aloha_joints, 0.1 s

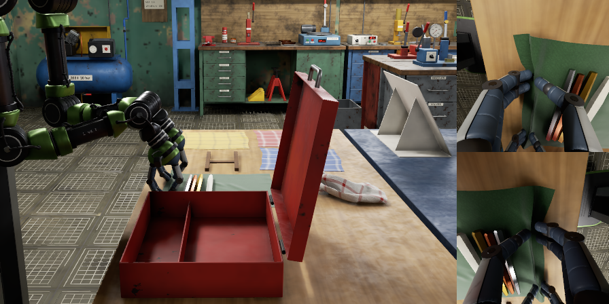R joints -23 -6 110 -16 -67 -155, 461 -89 17, 0 0 -100, -100 1 0, 7, tips 0 -12 146, 12 12 147, -12 12 147. L joints -26 -6 109 -18 -67 -153, 460 74 17, 0 0 -100, 100 0 0, 5, tips 0 11 145, 12 -10 146, -12 -11 146. Torso joints 681. Base. Camera 671 -1552 545, -2 96 -27, 100 2 0
[-0.445, -0.100, 1.910, -0.306, -1.175, -2.673, 0.04, 0.000, 0.011, 0.145, 0.012, -0.010, 0.146, -0.012, -0.011, 0.146, -0.406, -0.112, 1.923, -0.286, -1.169, -2.705, 0.05, 0.000, -0.012, 0.146, 0.012, 0.012, 0.147, -0.012, 0.012, 0.147, 0.681, 0.000, 0.000, 0.000]

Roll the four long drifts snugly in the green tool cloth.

[-0.439, -0.087, 1.891, -0.303, -1.170, -2.678, 0.00, 0.000, 0.007, 0.145, 0.012, -0.006, 0.146, -0.012, -0.007, 0.146, -0.400, -0.101, 1.906, -0.282, -1.166, -2.710, 0.00, 0.000, -0.007, 0.146, 0.012, 0.007, 0.147, -0.012, 0.007, 0.147, 0.680, 0.000, 0.000, 0.000]
